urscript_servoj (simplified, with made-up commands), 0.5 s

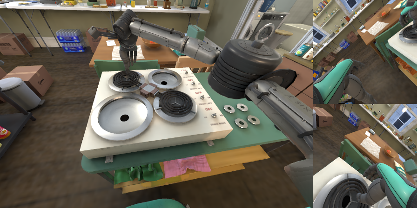R joints 107 6 -87 55 64 -68 49, 712 30 912, -1 2 -100, 100 7 0, 51, tips 15 13 125, 21 79 125, 4 79 125, -12 79 121, -28 81 109. L joints 89 82 -47 109 81 -84 25, 517 380 1024, 0 0 -100, -100 0 0, 96, tips 15 12 123, 21 -106 124, 4 -106 125, -13 -107 122, -28 -104 102. Torso joints 156. Base. Head -10 33. Camera 192 -15 1195, 67 -15 -73, -17 -98 4
right: servoj([1.8664, 0.1092, -1.5145, 0.9565, 1.1229, -1.1877, 0.8617])
right: rq_move(118)
right: set_thumb([0.015, 0.013, 0.125])
right: set_index([0.021, 0.079, 0.125])
right: set_middle([0.004, 0.079, 0.125])
right: set_ring([-0.012, 0.079, 0.121])
right: set_little([-0.028, 0.081, 0.109])
left: servoj([1.5544, 1.4336, -0.8245, 1.9103, 1.4179, -1.4645, 0.4406])
left: rq_move(0)
left: set_thumb([0.015, 0.012, 0.123])
left: set_index([0.021, -0.106, 0.124])
left: set_middle([0.004, -0.106, 0.125])
left: set_ring([-0.013, -0.107, 0.122])
left: set_little([-0.028, -0.104, 0.102])
set_torso([0.156])
set_base([0.000, 0.000, 0.0000])
set_head([-0.1735, 0.5757])

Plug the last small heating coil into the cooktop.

right: servoj([1.8693, 0.1143, -1.4647, 0.7854, 1.1766, -1.1466, 0.5993])
right: rq_move(122)
right: set_thumb([0.015, 0.014, 0.124])
right: set_middle([0.003, 0.079, 0.125])
left: servoj([1.5543, 1.4346, -0.8243, 1.9108, 1.4187, -1.4641, 0.4405])
set_base([0.000, 0.000, 0.0002])
